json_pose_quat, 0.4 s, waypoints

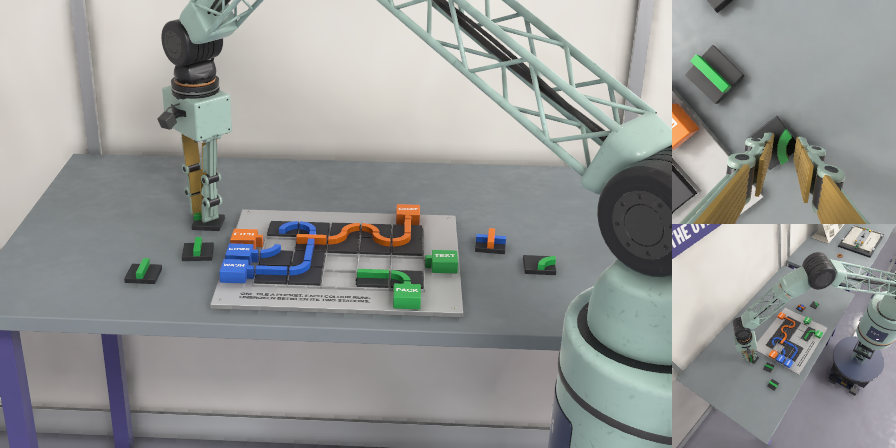R 760 -646 36, 0 0 -100, 69 -72 0, 31. Base. Camera 355 1166 926, 7 -89 -45, -100 -8 0
{"arm": {"position": [0.760, -0.646, 0.036], "rotation": [0.001, 0.927, 0.374, -0.001], "gripper": 0.031}, "base": [0.000, 0.000, 0.000]}

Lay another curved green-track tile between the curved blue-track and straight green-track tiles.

{"arm": {"position": [0.760, -0.646, 0.037], "gripper": 0.002}}
